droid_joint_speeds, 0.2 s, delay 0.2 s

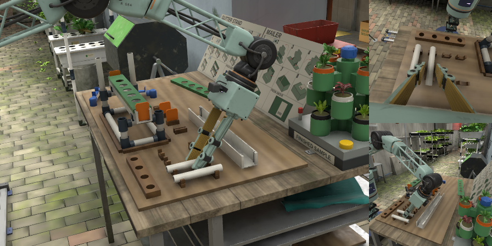R joints 14 68 52 -8 94 -13, 852 -262 47, -57 0 -82, 0 100 0, 38. Torso joints 153. Base. Camera 476 -1287 628, 29 87 -39, 93 -35 -7

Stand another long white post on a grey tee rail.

[0.00, 0.00, 0.00, 0.00, 0.00, 0.00, 1.00, 0.000, 0.000, 0.000, 0.00]
